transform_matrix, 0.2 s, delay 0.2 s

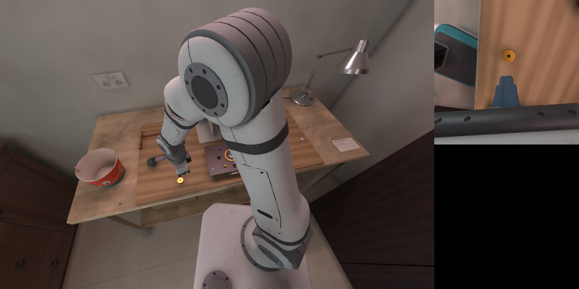R 288 328 921, 0 0 -100, 85 53 0, 0. Base. Head 5 54. Camera -4 156 1543, 59 5 -81, 8 -100 0
matrix: -0.535 0.845 0.002 0.288 0.845 0.535 0.003 0.328 0.001 0.003 -1.000 0.921; gripper: 0.000
base: 0.000 0.000 0.000
head: 0.083 0.943

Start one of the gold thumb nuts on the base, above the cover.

matrix: -0.533 0.846 0.002 0.279 0.846 0.533 0.002 0.352 0.001 0.003 -1.000 0.920; gripper: 0.040
head: 0.082 0.943
